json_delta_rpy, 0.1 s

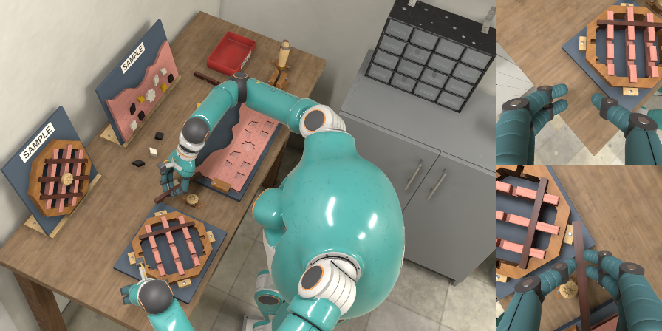R 430 -126 89, 23 21 -95, 68 -74 0, 7, tips 0 -11 146, 12 13 147, -12 14 146. L 454 204 122, 22 -44 -87, -91 -42 -1, 30, tips 0 25 146, 12 -23 146, -12 -23 146. Base. Camera 311 788 1462, -6 -60 -80, -99 -7 12

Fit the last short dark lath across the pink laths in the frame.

{"right": {"position": {"x": -2.4, "y": 22.7, "z": 0.7}, "rotation": {"roll": -0.1, "pitch": 0.0, "yaw": -1.9}, "grip": 0.00}}
